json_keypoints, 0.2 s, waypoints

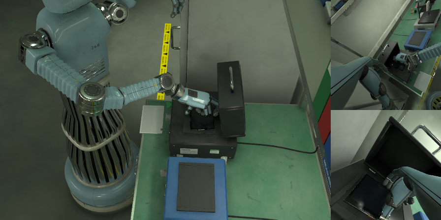R 530 262 932, 3 3 -100, 71 70 4, 101, tips 15 16 124, 25 135 127, 8 132 127, -10 63 71, -20 61 63. L 269 258 1332, -40 -15 -91, -85 -31 42, 108, tips 16 -23 126, 25 -155 127, 6 -155 127, -11 -156 122, -28 -156 103. Camera 1215 -524 2115, -51 43 -75, 66 75 -2
{"right": {"points": [526.4, 258.5, 1052.3, 487.6, 219.5, 929.8, 573.1, 304.6, 935.1], "thumb": [14.6, 16.3, 124.1], "index": [25.0, 134.6, 126.9], "middle": [8.4, 132.4, 126.5], "ring": [-9.5, 63.1, 71.2], "little": [-20.3, 60.8, 62.6]}, "left": {"points": [316.8, 275.9, 1440.5, 214.7, 238.7, 1358.7, 323.9, 278.1, 1304.7], "thumb": [16.1, -22.9, 126.3], "index": [24.9, -155.2, 127.3], "middle": [6.5, -155.2, 127.3], "ring": [-11.4, -155.9, 122.4], "little": [-28.0, -155.7, 103.1]}}

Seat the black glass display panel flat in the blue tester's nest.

{"right": {"points": [526.3, 258.9, 1052.8, 487.3, 219.7, 930.3, 573.1, 305.1, 935.6], "thumb": [14.6, 15.8, 123.7], "index": [25.0, 135.6, 127.0], "middle": [8.4, 132.2, 126.5], "ring": [-9.9, 62.7, 71.2], "little": [-19.6, 60.6, 62.3]}, "left": {"points": [316.6, 275.8, 1440.6, 214.5, 238.6, 1358.8, 323.7, 278.0, 1304.8], "middle": [6.5, -155.1, 127.3], "ring": [-11.4, -155.8, 122.5]}}
